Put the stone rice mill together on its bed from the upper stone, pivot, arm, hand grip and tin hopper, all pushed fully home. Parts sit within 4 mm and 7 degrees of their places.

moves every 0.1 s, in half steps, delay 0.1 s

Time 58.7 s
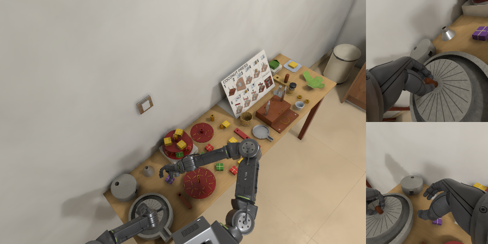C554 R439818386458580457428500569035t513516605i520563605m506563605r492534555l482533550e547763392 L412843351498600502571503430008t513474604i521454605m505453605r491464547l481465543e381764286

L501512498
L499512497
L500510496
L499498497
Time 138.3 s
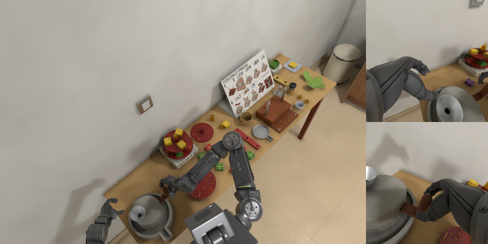C554 R439825374464590477438495578045t513511605i520567605m505568605r492534555l482533549e530766405 L389796345544582537565500424052t513493605i520428606m506429605r492467556l482467550e384786239

R515456506
R519442510l501500501
R524432515e540458492
R532422521
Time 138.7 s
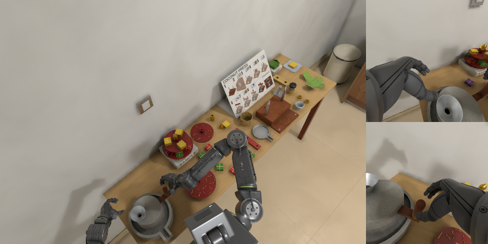C554 R441815376464590477438495578045t513511605i520567605m505568605r492534555l482533550e536761405 L389795345544582537565500424052t513493605i520428606m506429605r492467556l482467550e384786239

R537420529
R544428532
R543440534
R537458529
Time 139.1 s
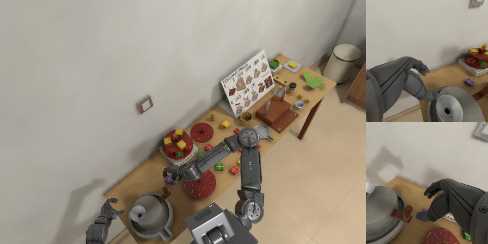C554 R448802381464590477438495578045t513511605i520567605m505568605r492534555l482533550e549756402 L389795345544582537565500424052t513493605i520428606m506429605r492467556l482467550e385786239

R525472520
R513486509
hold
hold
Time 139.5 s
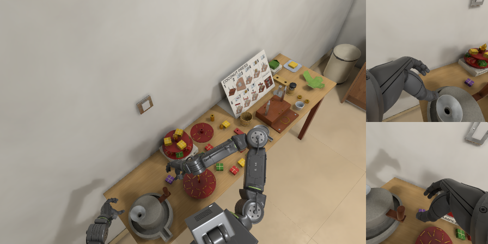C554 R451799384464590477438495578045t513511605i520567605m505568605r492534555l482533550e554756402 L389795345544582537565500424052t513493605i520428606m506429605r492467556l482467550e385786239

hold
hold
hold
hold
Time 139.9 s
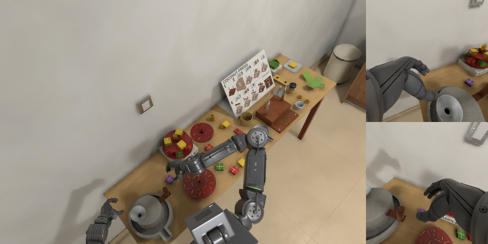C554 R451799384464590477438495578045t513511605i520567605m505568605r492534555l482533550e553756402 L389795345544582537565500424052t513493605i520428606m506429605r492467556l482467550e385786239

hold
hold
hold
hold
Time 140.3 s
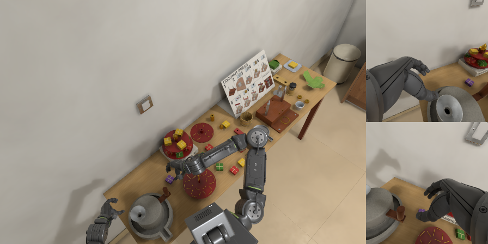C554 R451799384464590477438495578045t513511605i520567605m505568605r492534555l482533550e553756402 L389795345544582537565500424052t513493605i520428606m506429605r492467556l482467550e385786239

done
